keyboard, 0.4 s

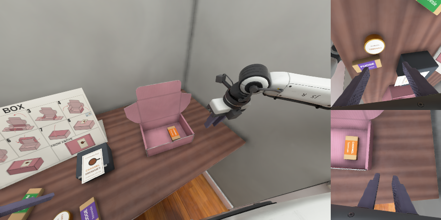R 207 389 323, -8 97 23, 97 2 26, 30. L -347 450 31, 42 78 47, -62 -13 77, 79. Base. Head -13 43. Camera 541, 0 68 73, 100 0 0

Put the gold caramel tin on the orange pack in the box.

L> a6 f23 s22 k3 q9 l6
